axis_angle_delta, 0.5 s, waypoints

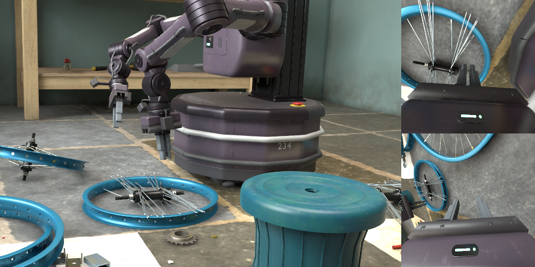R 403 -200 162, 16 52 -84, -3 -85 -53, 42. L 352 152 118, -11 13 -98, -98 -20 8, 7. Camera 858 1514 456, -41 -90 -18, -91 41 4

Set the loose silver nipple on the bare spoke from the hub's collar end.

right position: 0.0 0.0 0.1; rotation: -0.82 -0.56 -0.11 0.1
left position: -0.2 -8.0 -1.7; rotation: -0.04 0.21 -0.98 20.8; gripper: 0.4
